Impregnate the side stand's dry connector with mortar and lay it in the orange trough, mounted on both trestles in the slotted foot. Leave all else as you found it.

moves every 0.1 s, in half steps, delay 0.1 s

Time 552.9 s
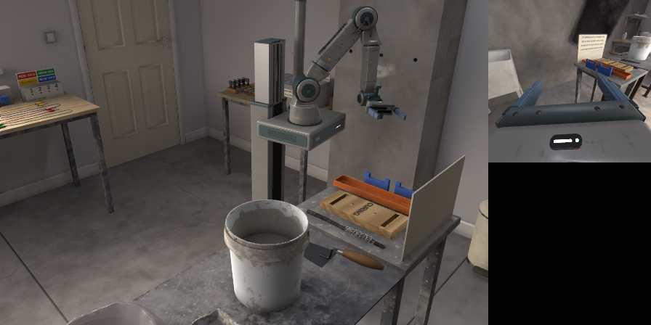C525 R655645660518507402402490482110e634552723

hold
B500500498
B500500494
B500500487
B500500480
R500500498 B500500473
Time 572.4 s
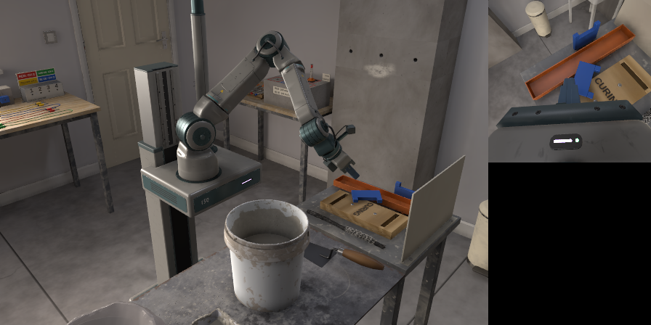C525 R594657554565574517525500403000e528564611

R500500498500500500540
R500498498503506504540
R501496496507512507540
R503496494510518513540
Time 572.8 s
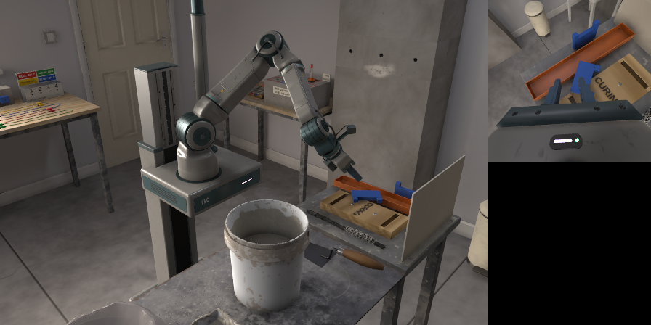C525 R594657554564575516521503402042e528563611

R505496489515524518540
R505492489519532524539
R504490485522536525500e504506503
R504490487522538527500
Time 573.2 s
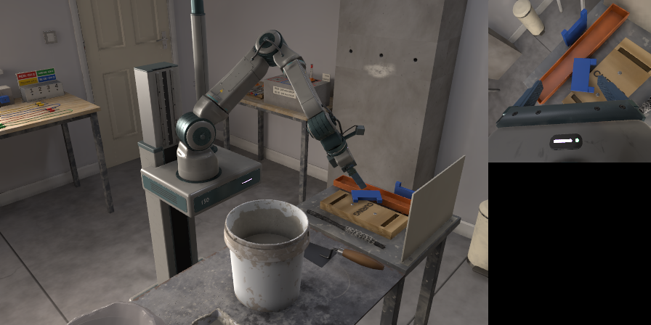C525 R595655551555583514498518402110e528563611

R507492489522538529500
R506490487522540529500
R504490487524540527500
R505492489524540527500
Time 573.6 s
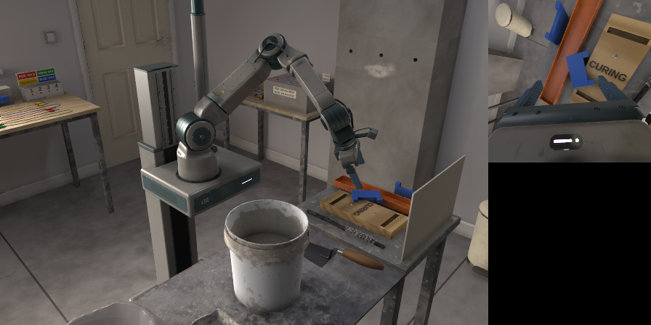C525 R596653549540590515465530411110e531566610

R505492489524540529500
R505494489524538529500e530530480
R505498489522538527500
R507502489522538527500
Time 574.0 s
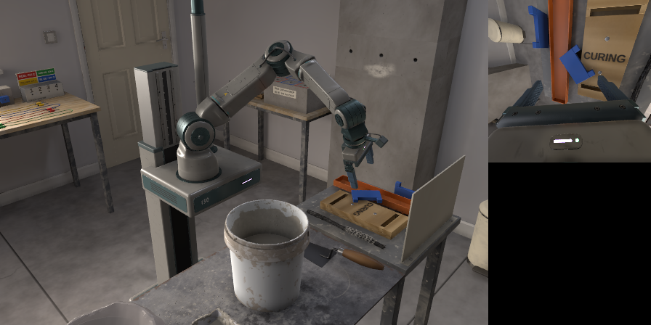C525 R597652546526594521435533432110e537572606

R507504491524540527500
R505506491524540527500
R505506493524538529500
R507504491524538529500
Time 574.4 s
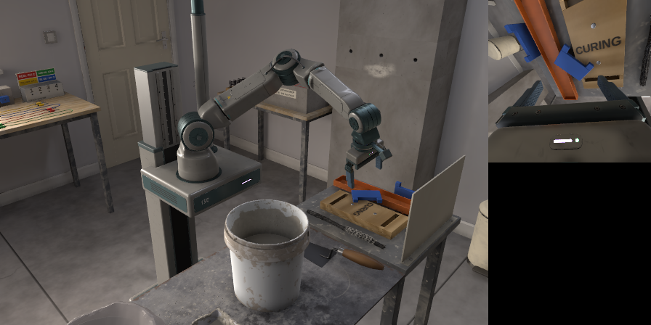C525 R598653545514594532412527460110e542578597

R507504491524538527500
R507504493522538527500
R507504495522538527500
R507504493519534524500
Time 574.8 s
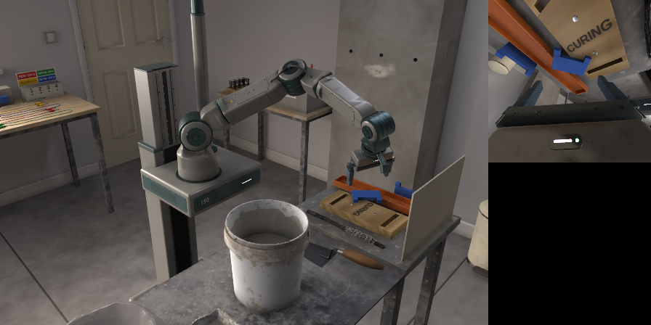C525 R600654543506589545401511490110e546584587

R505504493517528518500
R503500496512520513500
R504500497507512509500
R502500500504506503500
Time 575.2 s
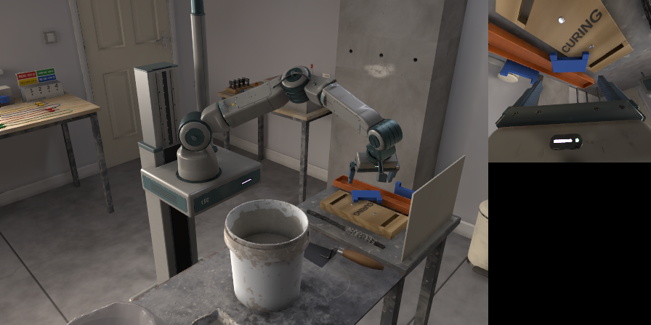C525 R601655542504585552400500507110e548587581

hold
hold
hold
R500508500
R498518500500502500500e505512507
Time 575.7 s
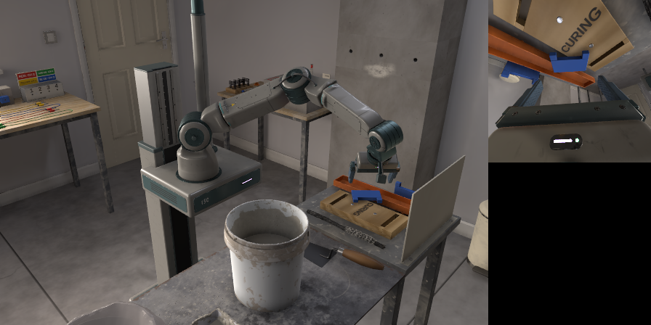C525 R601655542504585553400500508110e548587581

R498532500500506500500
R498542502500508500500
R498544500500508500500
R498542500500506500500
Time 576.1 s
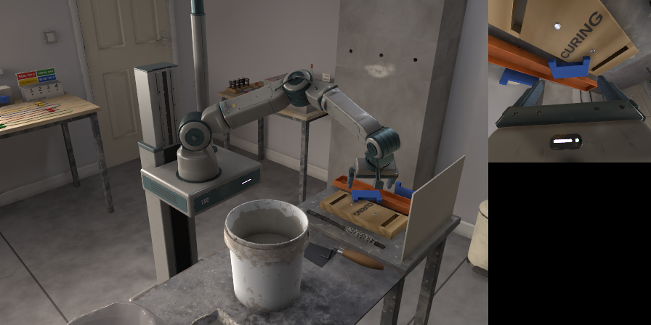C525 R600663542507585553401500512110e549591582

R498536500
R500528500
R500518500
R500510500
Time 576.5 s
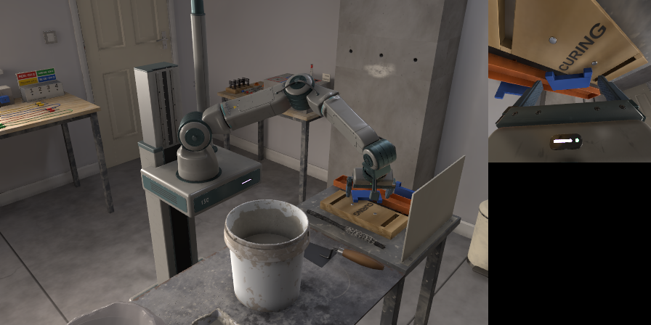C525 R600670542507585553401500514110e550594582

R500504500
R500502500
hold
hold
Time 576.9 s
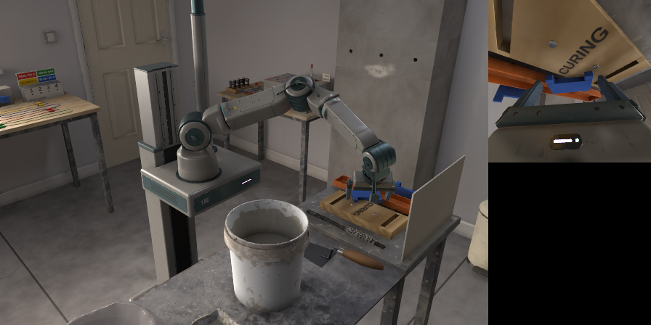C525 R600671542508585553401500514110e550594582

R500500500500500500460
R500500500500500500460
R500500500500500500460
R500498500500500500490
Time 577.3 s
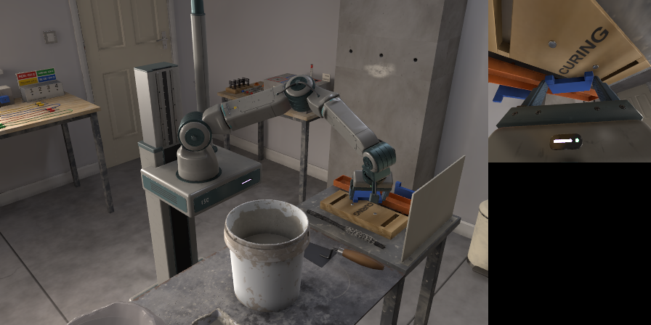C525 R600671542507585553401500514089e550594582

R500498500500500500490
R500500498500500500490
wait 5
R500492500
R498484500
R498472500
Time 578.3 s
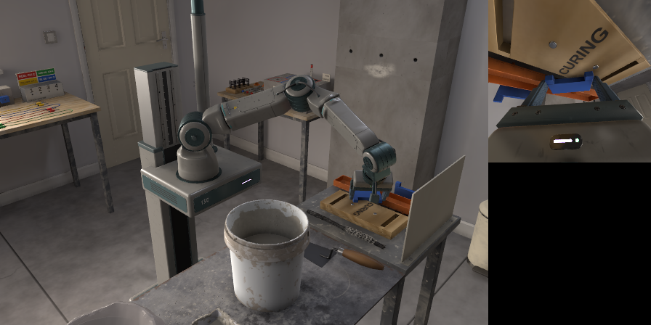C525 R600670542507585552401500514089e550593582

R496466501496498499500
R494466501490496497500
R490470501483492494500e491478540
R486480502475488491500
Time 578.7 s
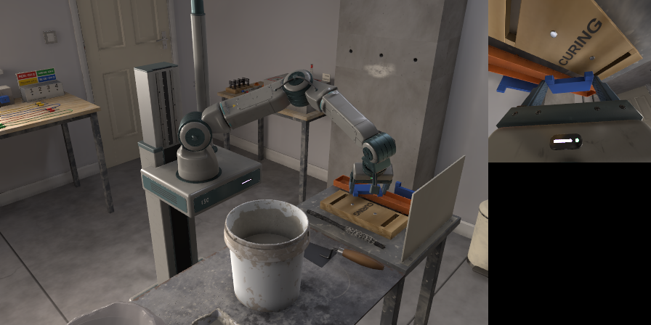C525 R599663542508587548401502512089e548588587

R482490502468486490500
R478496503464484489500
R478498501462484489500
R478500501460484489500
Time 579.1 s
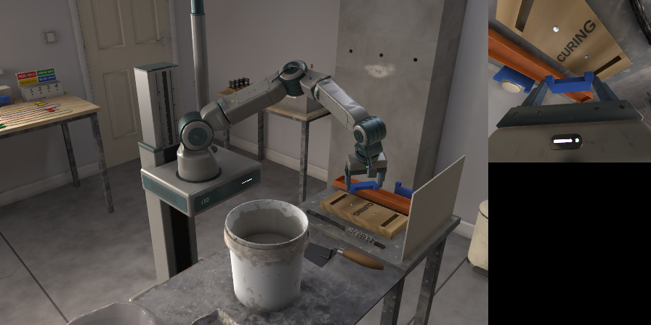C525 R595661543511596527401512499089e544583602

R480500503460482487500
R480498503460482487500e471498585
R480496501460484489500
R480498501460484489500
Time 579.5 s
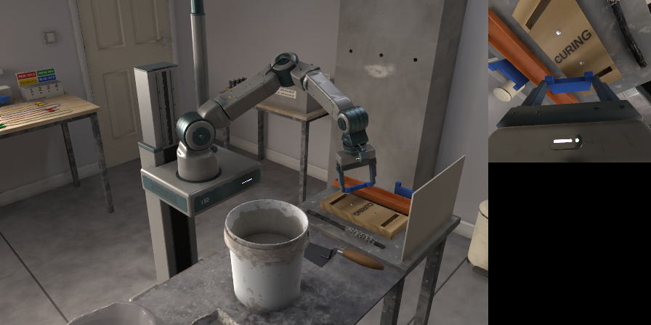C525 R591660543518598500403518482089e538582620

R480498501462484487500
R480496503462484487500
R482494502460482487500e461514572
R482494502460482487500
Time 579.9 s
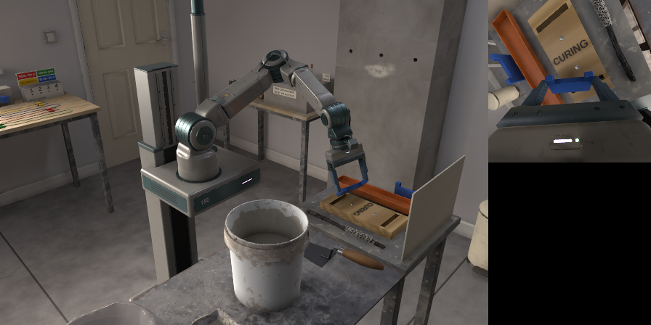C525 R587659544529592475408519464089e530583636

R480494505462484487500
R480494505462484487500
R480492505460484489500e464536561
R480492505460484489500e469560567
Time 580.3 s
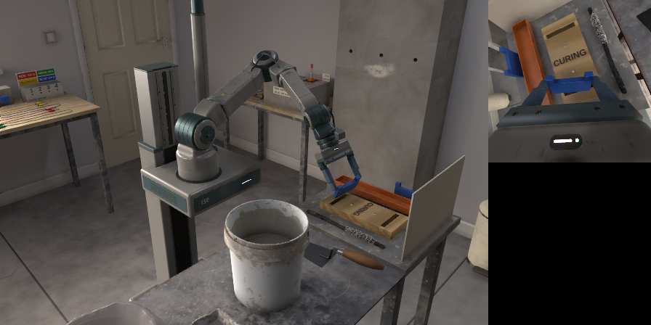C525 R583658545542579454416514448089e522587649

R480494505462484489500e473586568
R482496502464486489500e476604562
R486500502468486490500
R490506503477490491500
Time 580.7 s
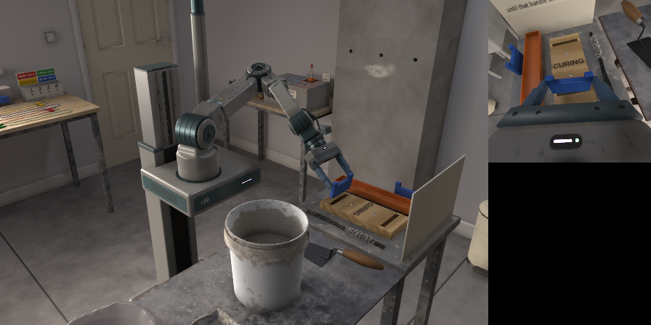C525 R580657546553560440423504436089e517608662

R492510503485494494500
R496512501492496497500
R500510500
R500506500
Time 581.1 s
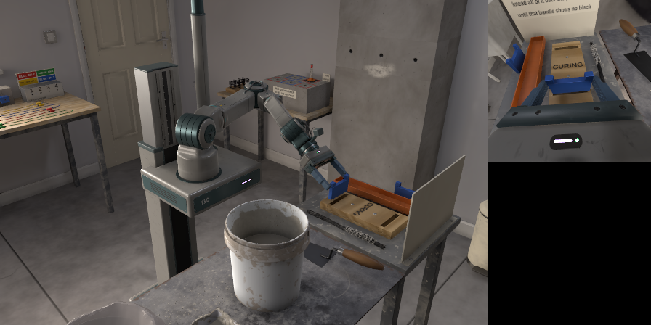C525 R578658546558552437427500432089e515620666

hold
hold
hold
R502502500
R502506500
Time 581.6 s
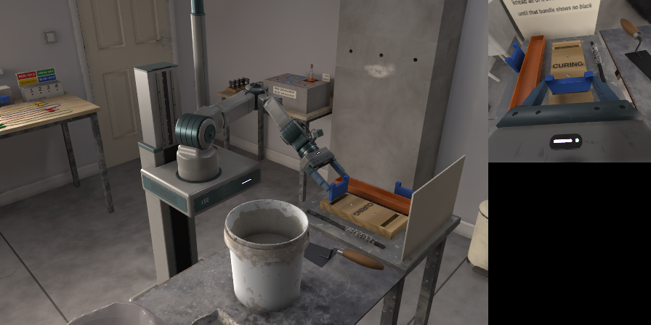C525 R579659546558552437427500432089e515620666

R502510502500500498500
R504512501
R502516502
R500518500
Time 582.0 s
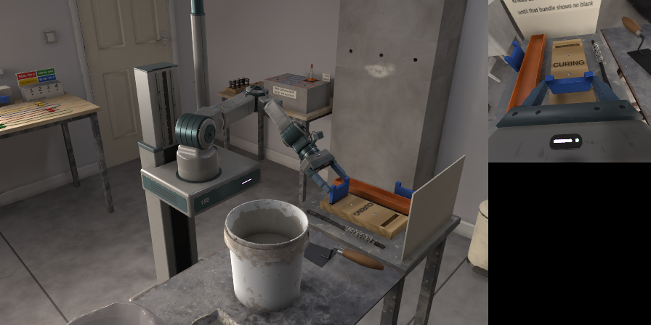C525 R579662547559551437427501432089e515623666

R500520500
R500524500
R500520500
R498514500
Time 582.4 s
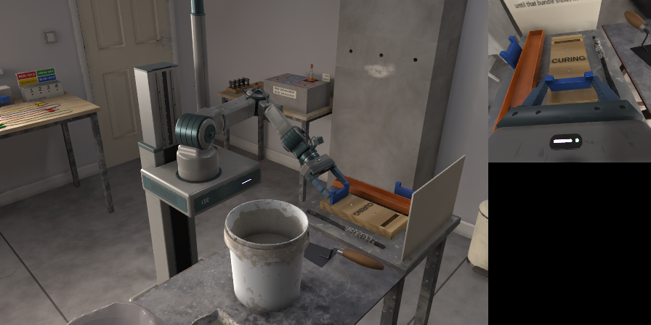C525 R579666547559551437427501432089e515627666

hold
hold
hold
R500506500502500502521
hold
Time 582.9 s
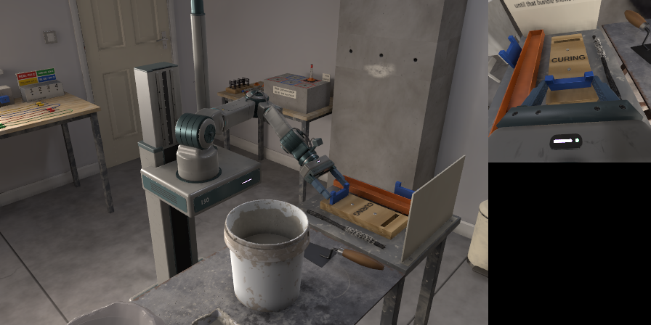C525 R579666547559550437427501432089e515628666

hold
R498500498500500502500
hold
R500500500
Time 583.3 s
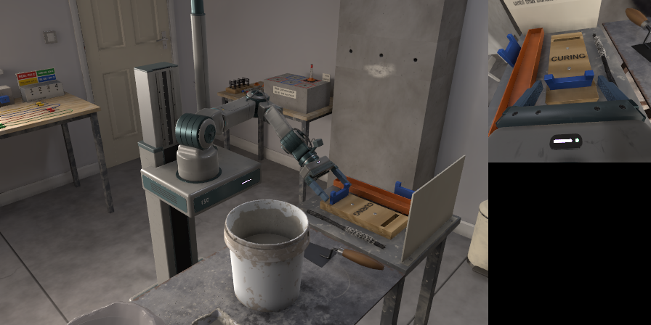C525 R579667546559551438427501432110e516628666

hold
hold
hold
R500490500
R498480500
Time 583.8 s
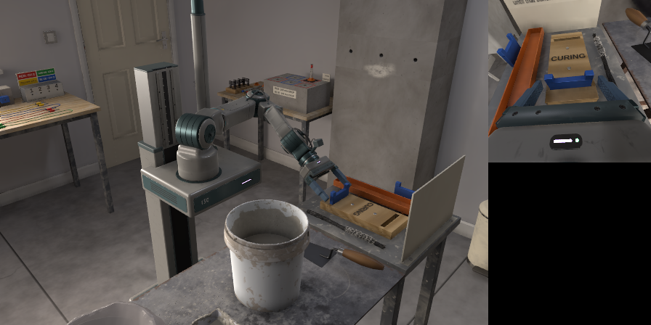C525 R579667547559551438427501432110e516627666

R500466502
R504454503
R519450506502498502500e501438494
R537454507504498503500e508426483
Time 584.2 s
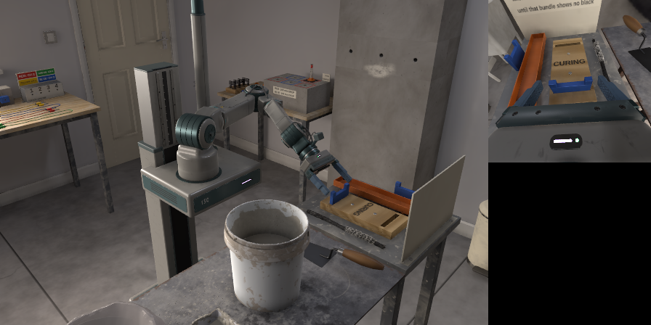C525 R580659547559552438427501432110e515617665

R558468508507500507500e514414472
R576480510509500509500e521414463
R590488510509500509500
R599494513509500509500e535430443
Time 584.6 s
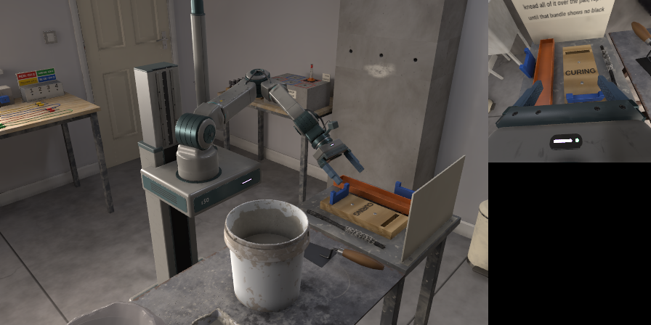C525 R594653549556558441427501432110e520599657

R601496515509498509500e539460446
R601496513512498511500e546500455
R598496511512498511500e553528459
R594498512510500511500
